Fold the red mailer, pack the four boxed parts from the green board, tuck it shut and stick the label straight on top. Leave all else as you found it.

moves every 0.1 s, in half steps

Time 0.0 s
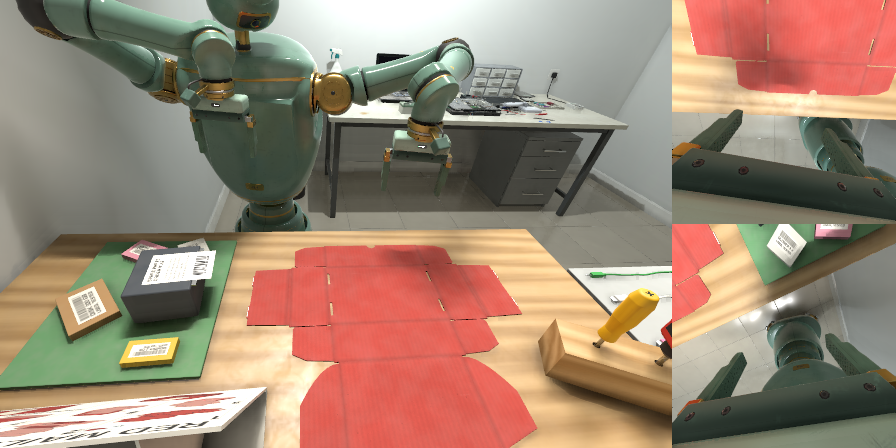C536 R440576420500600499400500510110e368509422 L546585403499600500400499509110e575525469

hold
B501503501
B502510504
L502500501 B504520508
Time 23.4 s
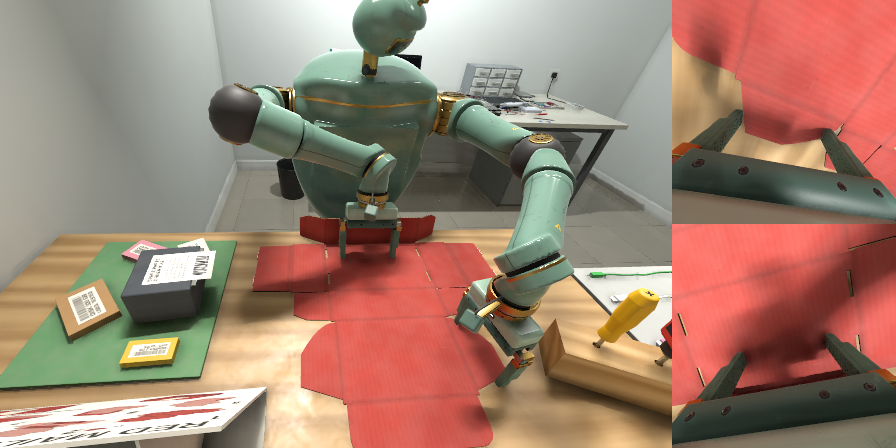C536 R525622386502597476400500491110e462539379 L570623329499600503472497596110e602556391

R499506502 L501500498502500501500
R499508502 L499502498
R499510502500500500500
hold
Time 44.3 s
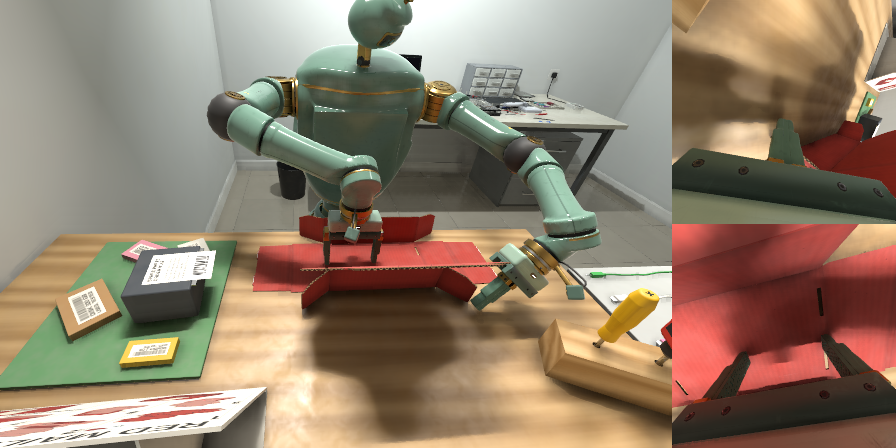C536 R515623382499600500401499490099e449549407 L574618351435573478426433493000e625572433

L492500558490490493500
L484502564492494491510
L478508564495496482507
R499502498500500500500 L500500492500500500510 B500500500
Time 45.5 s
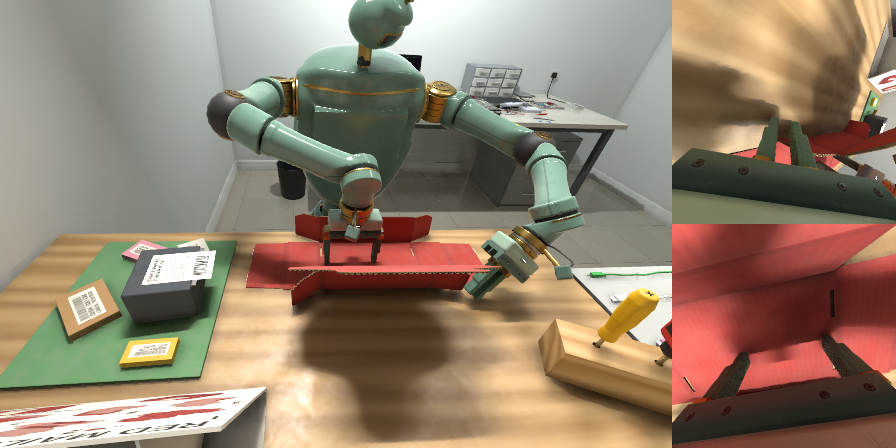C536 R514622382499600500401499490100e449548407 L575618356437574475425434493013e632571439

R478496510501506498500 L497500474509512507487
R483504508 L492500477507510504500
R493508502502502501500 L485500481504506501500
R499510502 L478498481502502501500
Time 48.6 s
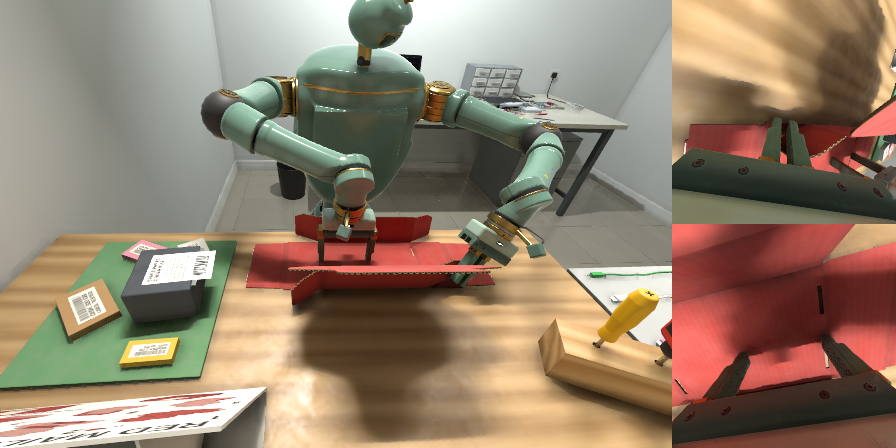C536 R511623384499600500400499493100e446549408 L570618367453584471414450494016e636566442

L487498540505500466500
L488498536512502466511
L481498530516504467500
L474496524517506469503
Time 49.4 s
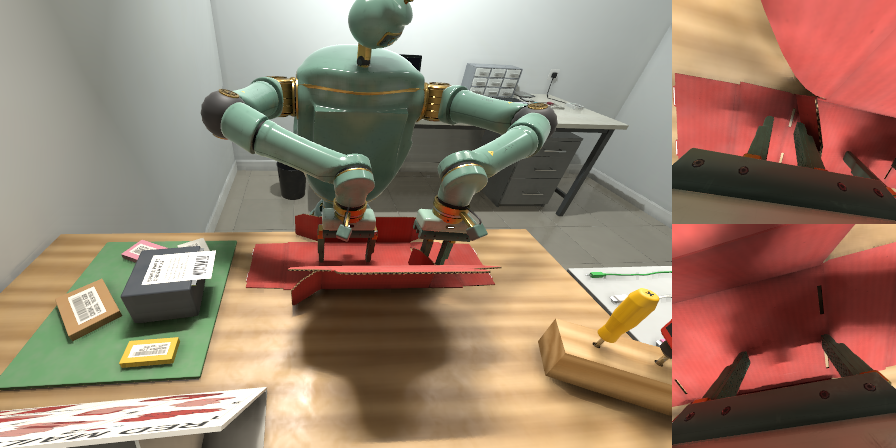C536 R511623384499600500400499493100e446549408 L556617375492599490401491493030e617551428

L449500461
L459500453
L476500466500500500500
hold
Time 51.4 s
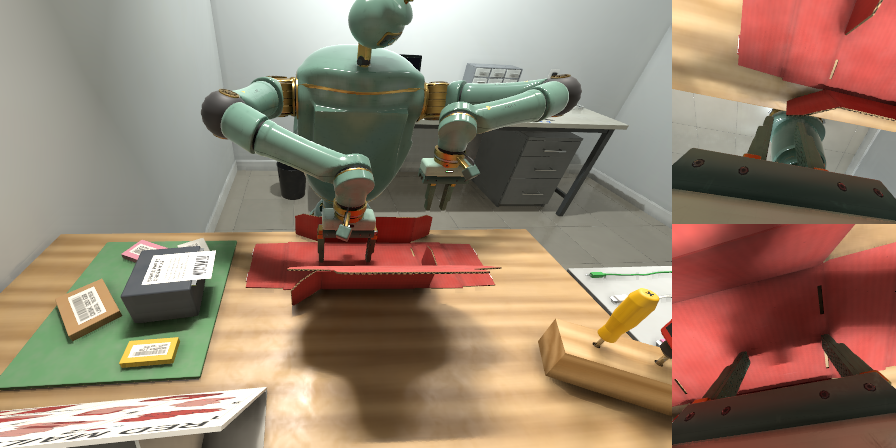C536 R511623384499600499400499493100e446549408 L569607418500600500400500493030e635538444

L499552510
L501518504
L500502500500500500500
hold
hold
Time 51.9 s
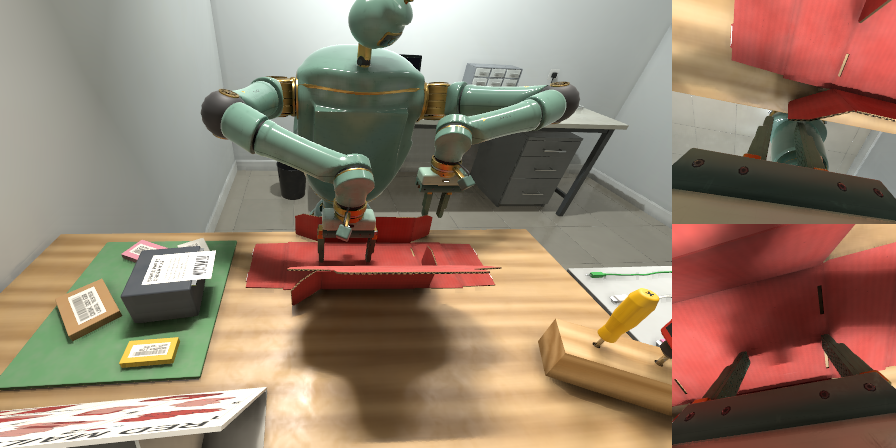C536 R511623384499600500400499493100e446549408 L569611419500600500400500493030e635542443

hold
L501518498
L499536496
L499542496
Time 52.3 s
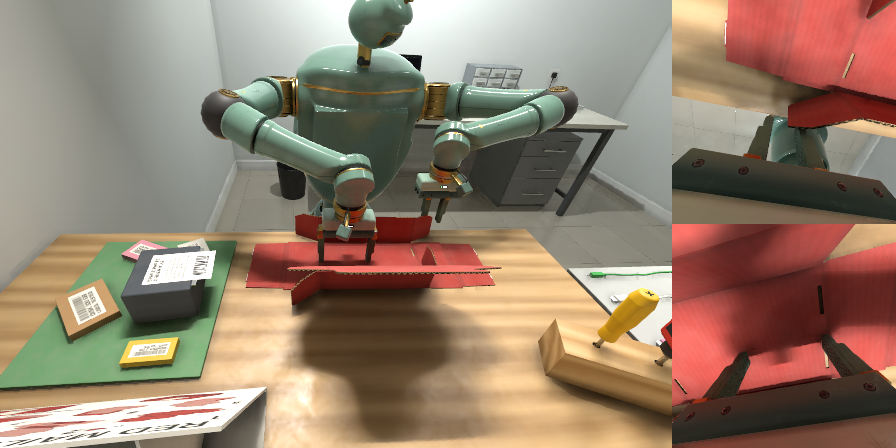C536 R511623384499600500400499493100e446549408 L568616419500600500400500493030e635544442

L500538492
L504522470
L509508446
L512502437
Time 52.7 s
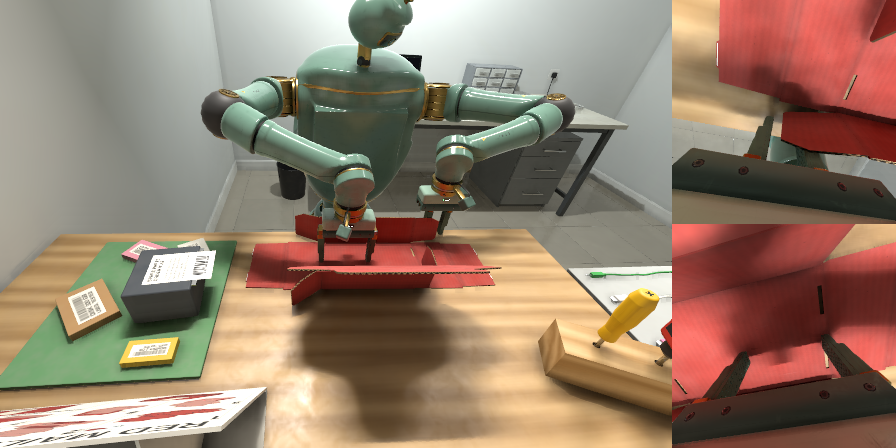C536 R511623384499600500400499493100e446549408 L570620411499600500400500493030e634548440

L512500435
L504498435
L493496436
L475494443
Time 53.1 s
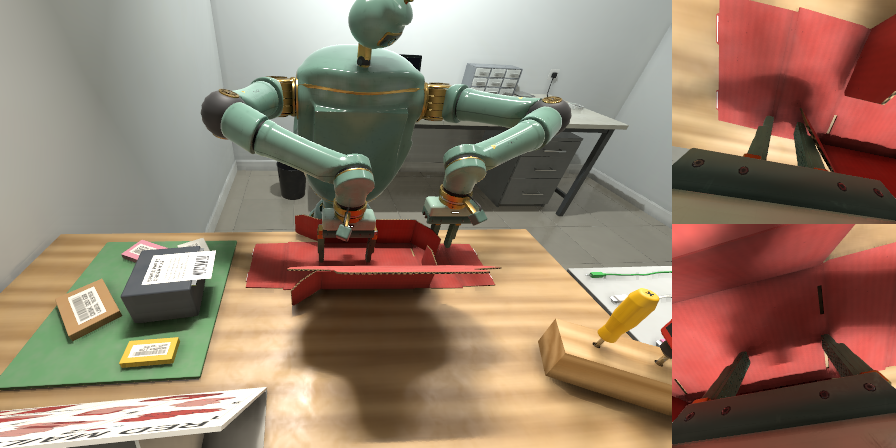C536 R511623384499600500400499493100e446549408 L569620397499600500400499493030e630549436

L460492451
L448490464
L442488477
L439488495
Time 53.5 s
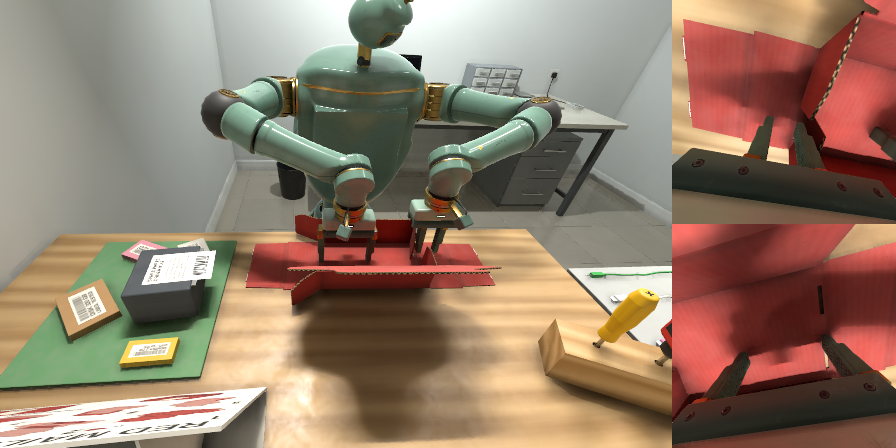C536 R511623384499600500400499493100e446549408 L558617391500600500400500493030e619548429

L440490514
L447494533
L459500540
L478502527500502500500
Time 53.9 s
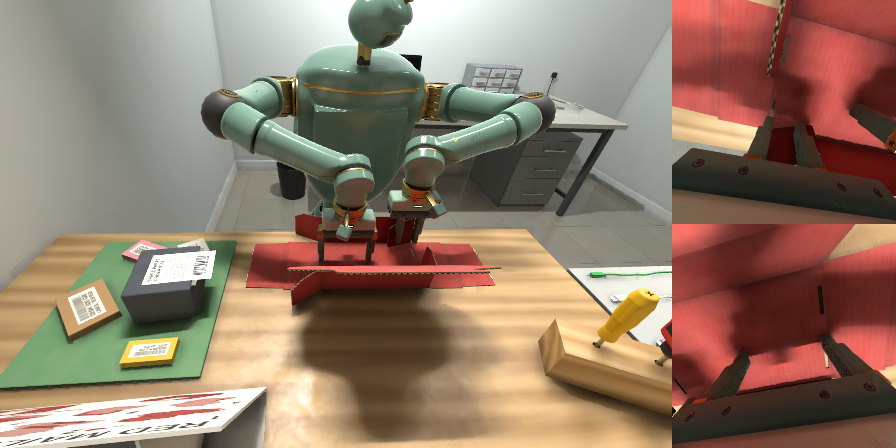C536 R511623384499600500400499493100e446549408 L547616398500600500400500493030e612545426

hold
L498500499
L504500495
L522500475
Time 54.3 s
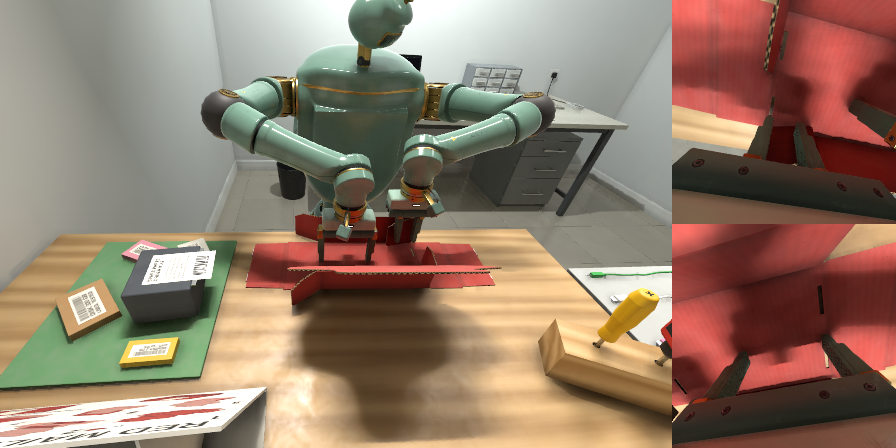C536 R511623384499600500400499493100e446549408 L548616397500600500400500494030e612545426

L541502458500500500508
L558502464
L570500480500500500512
L576500490
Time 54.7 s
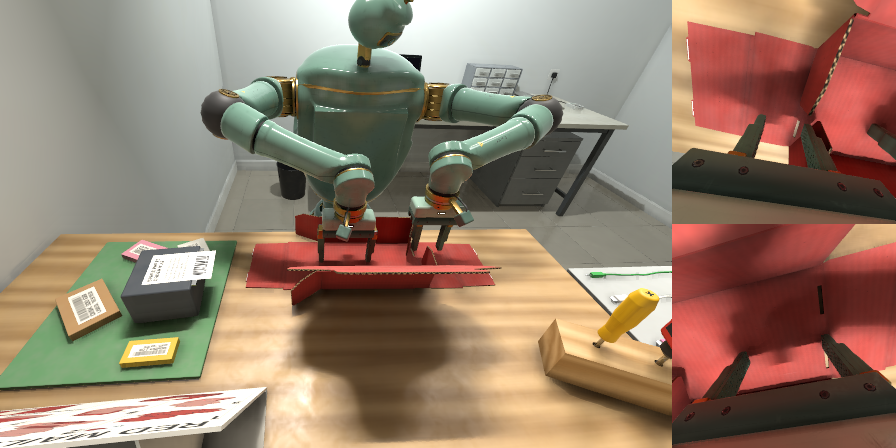C536 R511623384499600500400499493100e446549408 L561616391499600500400499494050e619547429

L574502496502500501523
L566504496502506501500
L554506494501512502522
L547506495501512504500
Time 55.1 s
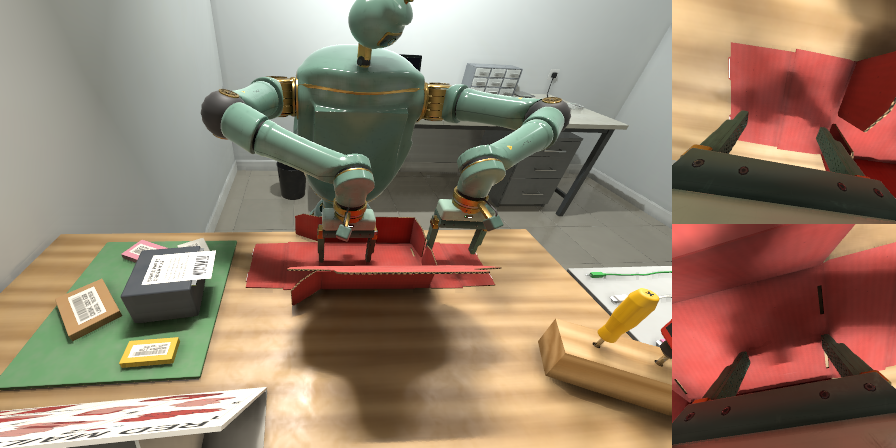C536 R511623384499600500400499493100e446549408 L575617390497600500400497499095e629549436

L547506495501512504515
L541516493499512504500
L531526494499510502500
L518524497
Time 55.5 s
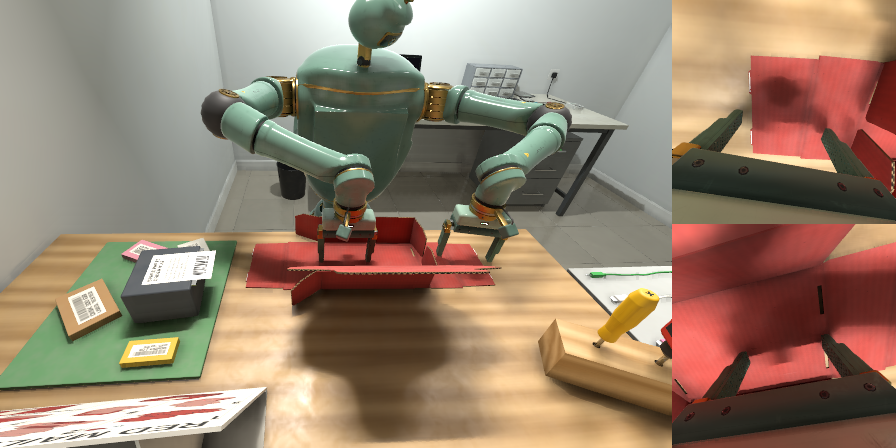C536 R511623384499600500400499493100e446549408 L583621389495600500400495507110e635553440

L504518499
L499514498
L496512499
L492508498
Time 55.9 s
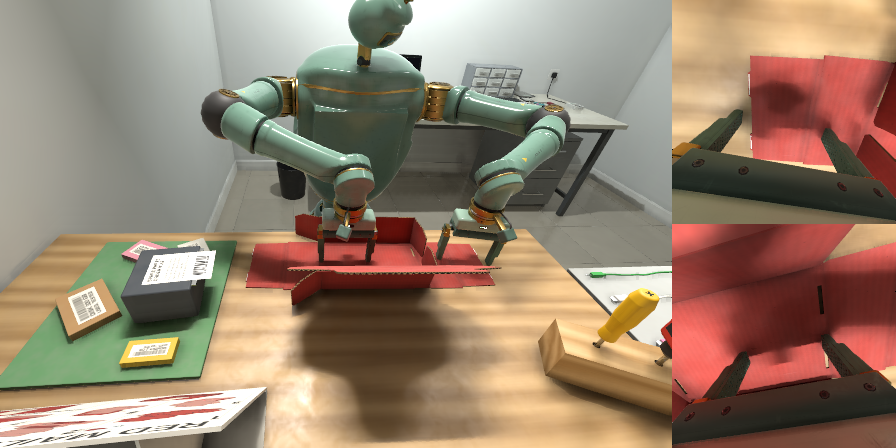C536 R511623384499600499400499493100e446549408 L583623389496600500400496507110e635555440

L486508498
L482506497501500502500
L482506497
L488506499
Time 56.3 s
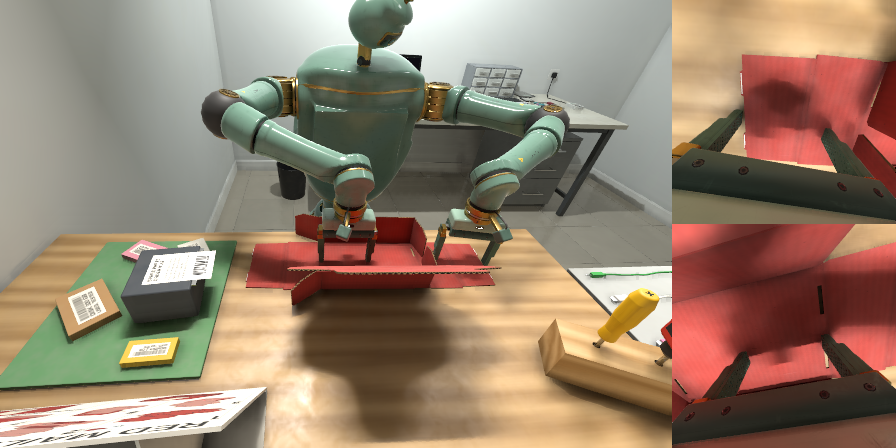C536 R511623384499600499400499493100e446549408 L581623389496600500400496507110e633554439

hold
L494506498
hold
L494506498499500502500
L492504498487500502500
L490502497474500503500
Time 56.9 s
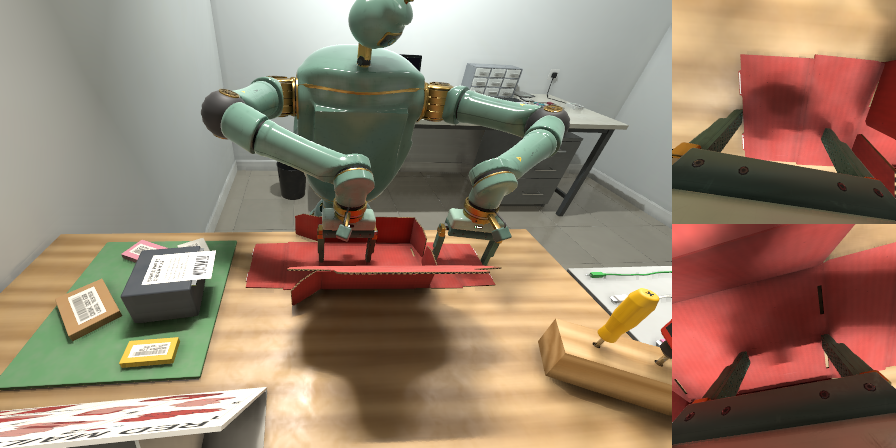C536 R511623384499600499400499493100e446549408 L580623389496600496400496507110e634555440

L490502497470500504500
L490500497470498504500
L491500495470494504500
L490500493475486501500
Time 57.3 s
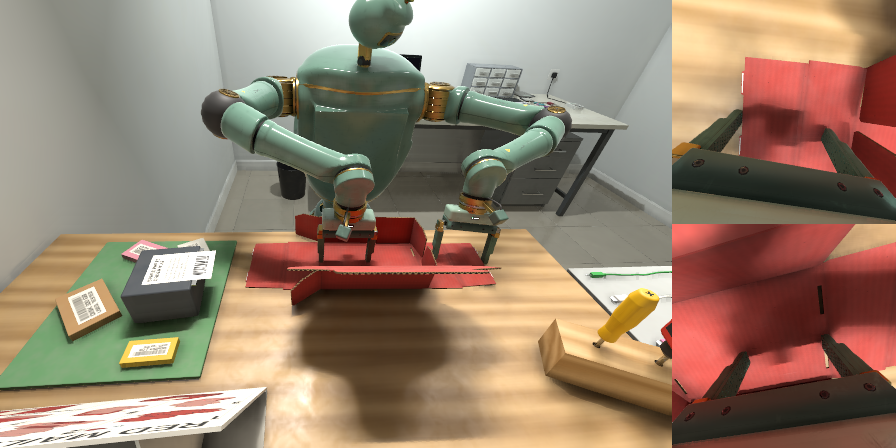C536 R511623384499600499400499493100e446549408 L580622388494596472400496506110e640557446

L490498485485472496500
L491494481494464490500
L490494485499474487500
L488492492502492486500
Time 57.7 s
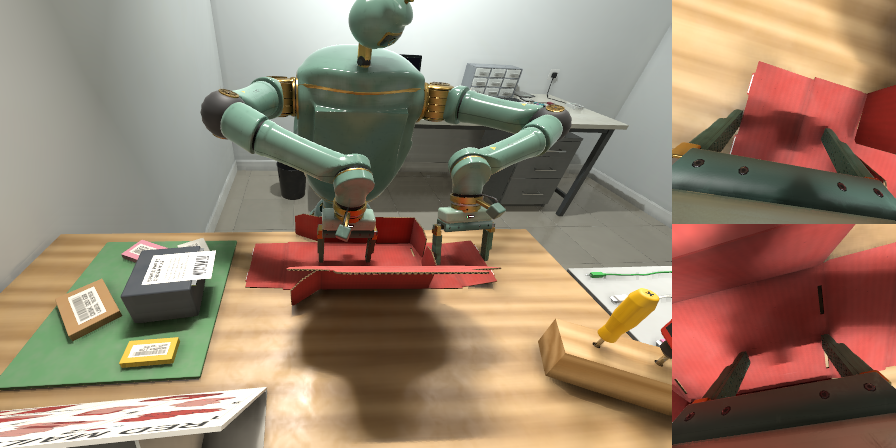C536 R511623384499600499400499493100e446549408 L580621386508594466401503485110e635554441

L487488496503498482500
L485484496505500483500
L478478498509502496500
L473472499516504511500
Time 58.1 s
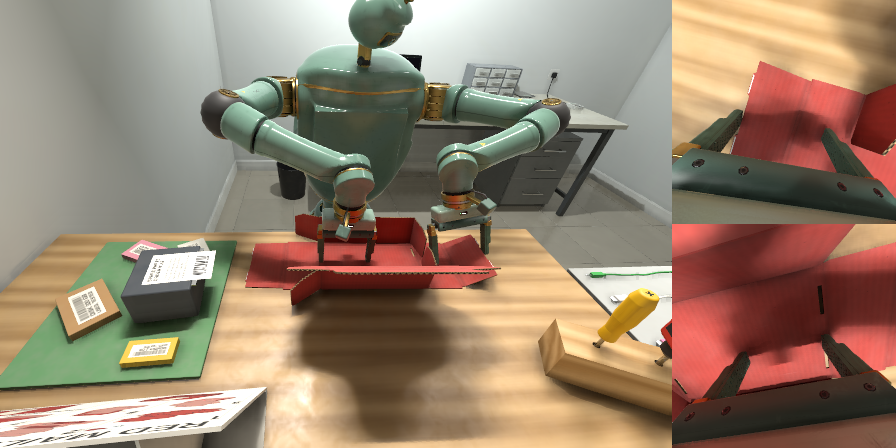C536 R511623383499600499400499494100e446549408 L578617385519594471402515485110e629549436

L471472500519504520500
L471476500522504525489
L477484502521506527500
L480488505521508529490
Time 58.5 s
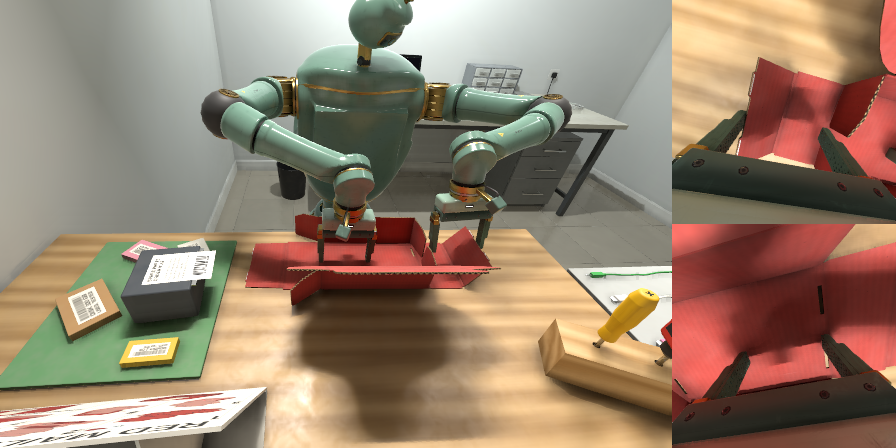C536 R511623383499600499400499493100e446549408 L574611386504599486401502490100e629548436

L483492508521508527485
L483490510520506524476
L472476504510504522500
L457462498503502518500
